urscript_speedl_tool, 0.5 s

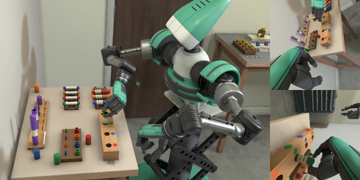R -54 744 1044, -65 68 -32, 44 0 -90, 13, tips 15 26 124, 16 64 125, 7 44 67, -10 42 60, -22 40 55. L 103 656 714, -14 98 -11, 66 1 -75, 14, tips 15 -26 125, 15 -67 126, 6 -43 74, -10 -40 66, -22 -39 59. Base. Camera 843, 5 51 86, 100 -9 0

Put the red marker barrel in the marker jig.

speedl(in_tool([-0.063, -0.095, -0.089, 0.01, 0.61, 0.13]), a=5) # right
rq_move(209) # right
set_thumb([0.000, 0.000, 0.000]) # right
set_index([0.000, 0.004, 0.000]) # right
set_middle([-0.001, 0.000, 0.010]) # right
set_ring([0.000, 0.000, 0.005]) # right
set_little([0.001, -0.001, 0.007]) # right
speedl(in_tool([0.000, 0.000, 0.000, 0.00, 0.00, 0.00]), a=5) # left
rq_move(218) # left
set_thumb([0.000, 0.000, 0.000]) # left
set_index([0.000, 0.000, 0.000]) # left
set_middle([0.000, 0.000, 0.000]) # left
set_ring([0.000, 0.000, 0.000]) # left
set_little([0.000, 0.000, 0.000]) # left
set_base([0.000, 0.000, 0.000])
